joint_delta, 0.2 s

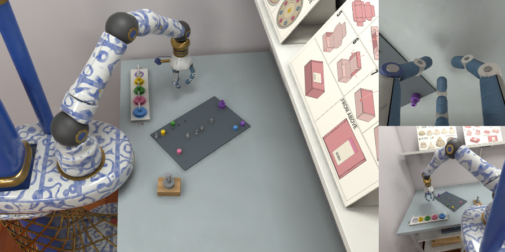R joints -46 45 0 83 0 53 -14, 431 393 86, -1 0 -100, 49 87 0, 34, tips 0 -25 146, 22 13 147, -22 13 147. Torso joints 554. Base. Camera 337 -819 1220, 7 65 -76, 99 -10 0

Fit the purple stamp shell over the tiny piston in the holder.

R552531500451497517450501t500500500i500500500m500500500 B500500500
